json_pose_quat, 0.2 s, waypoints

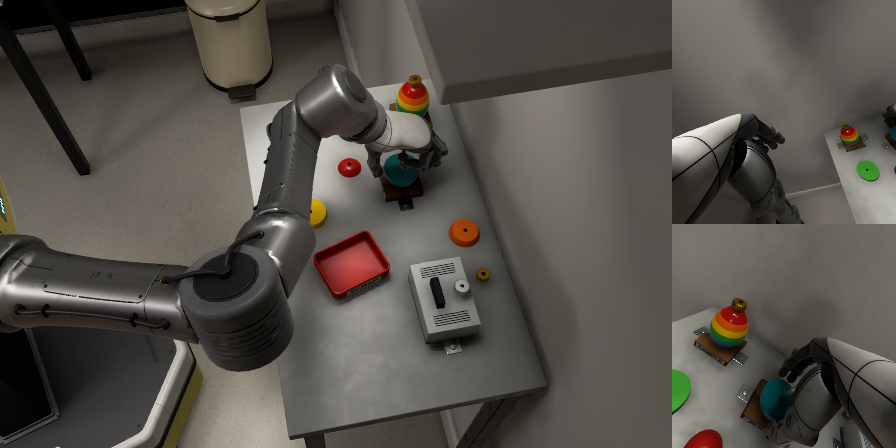R 723 -265 57, 2 -1 -100, 95 -31 2, 64, tips 12 11 133, 26 90 135, 7 91 135, -11 44 69. L 675 4 312, 0 0 -100, -100 0 0, 104, tips 9 10 133, 25 -112 135, 7 -113 135, -11 -113 131. Base. Camera 338 -782 969, 23 45 -87, 88 -47 -1
{"right": {"position": [0.723, -0.265, 0.057], "rotation": [0.007, 0.808, 0.589, 0.005], "gripper": 0.064, "thumb": [0.012, 0.011, 0.133], "index": [0.026, 0.090, 0.135], "middle": [0.007, 0.091, 0.135], "ring": [-0.011, 0.044, 0.069]}, "left": {"position": [0.675, 0.004, 0.312], "rotation": [0.000, 0.707, -0.707, -0.002], "gripper": 0.104, "thumb": [0.009, 0.010, 0.133], "index": [0.025, -0.112, 0.135], "middle": [0.007, -0.113, 0.135], "ring": [-0.011, -0.113, 0.131]}, "base": [0.000, 0.000, 0.000]}

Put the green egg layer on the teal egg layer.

{"right": {"position": [0.722, -0.256, 0.075], "rotation": [0.006, 0.809, 0.587, 0.005], "gripper": 0.066, "thumb": [0.012, 0.010, 0.134], "index": [0.026, 0.092, 0.136], "middle": [0.007, 0.092, 0.135], "ring": [-0.011, 0.044, 0.070]}}
